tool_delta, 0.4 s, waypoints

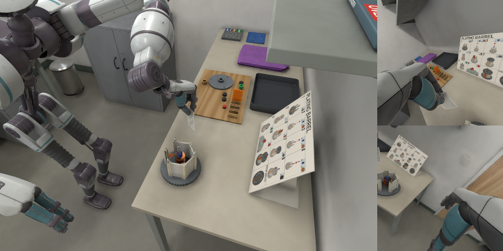R -361 504 193, 0 100 0, 96 0 -27, 119, tips 21 -14 152, 30 130 154, 6 130 155. L -6 583 625, 19 98 -3, -66 10 -75, 0, tips 21 -51 152, 25 -67 154, 9 -55 79. Base. Camera 844, -1 73 68, 100 2 0

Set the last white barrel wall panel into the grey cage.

R500500501500500500500i500500500m500500500 L501616478494505523500t506469485i505530484m500499500
